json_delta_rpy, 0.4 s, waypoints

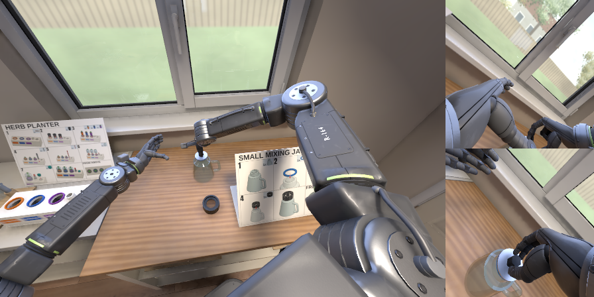R 601 -194 962, -1 0 -100, 98 -20 -1, 20, tips 13 21 105, 20 54 106, 5 54 105, -8 36 47, -18 35 43. L 620 -64 1041, -6 -100 -7, -100 6 0, 81, tips 13 31 89, 18 -110 90, 4 -111 91, -10 -111 88, -25 -104 72. Base. Head -29 43. Camera 128 -41 1433, 64 -36 -68, -49 -87 0

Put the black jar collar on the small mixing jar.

{"right": {"position": {"x": -60.0, "y": 27.6, "z": 43.7}, "rotation": {"roll": 0.1, "pitch": -0.1, "yaw": 5.3}, "grip": 0.72, "thumb": {"thumb_x": 0.0, "thumb_y": -19.8, "thumb_z": 0.0}, "index": {"index_x": 0.0, "index_y": 21.6, "index_z": 0.0}, "middle": {"middle_x": 0.0, "middle_y": 21.7, "middle_z": 0.0}, "ring": {"ring_x": 0.0, "ring_y": -2.2, "ring_z": 5.3}, "little": {"little_x": 0.5, "little_y": -2.1, "little_z": 4.2}}, "left": {"position": {"x": -0.6, "y": 0.1, "z": 0.5}, "grip": 0.99, "thumb": {"thumb_x": -0.8, "thumb_y": 0.5, "thumb_z": 0.1}, "index": {"index_x": -0.1, "index_y": 0.1, "index_z": 0.2}, "middle": {"middle_x": 0.0, "middle_y": 0.0, "middle_z": -0.1}, "ring": {"ring_x": 0.1, "ring_y": 0.1, "ring_z": -0.2}, "little": {"little_x": -0.7, "little_y": -1.6, "little_z": -2.6}}, "head": {"pan": 0.1, "tilt": 0.0}}
